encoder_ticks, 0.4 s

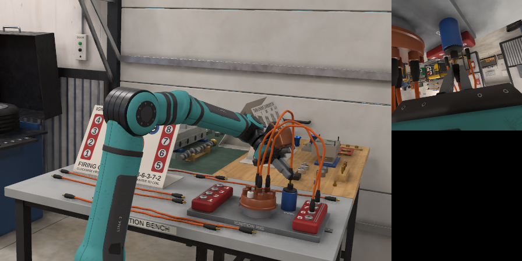R joints 14 7 98 -58 87 107, 633 -342 140, -30 -79 -53, 93 -36 0, 14. Base. Camera -795 -722 539, 87 45 -18, 46 -88 5
2213,2128,3168,1393,3040,3260,14,0,0,2048

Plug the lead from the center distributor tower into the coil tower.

2213,2131,3187,1394,3025,3279,0,0,0,2048
